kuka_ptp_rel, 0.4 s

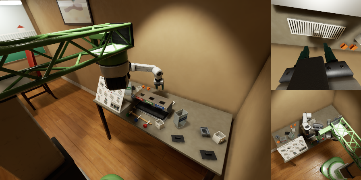R joints -44 78 106 67 -76 -56 134, 941 68 174, 28 -1 -96, -28 96 -9, 52. Torso joints 596. Base. Camera -32 -439 890, 62 55 -55, 62 -78 -8

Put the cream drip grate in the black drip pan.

PTP_REL {A1 2.63, A2 -6.55, A3 3.42, A4 -8.15, A5 3.16, A6 9.23, A7 15.52}
SET_torso({t1 1.0})
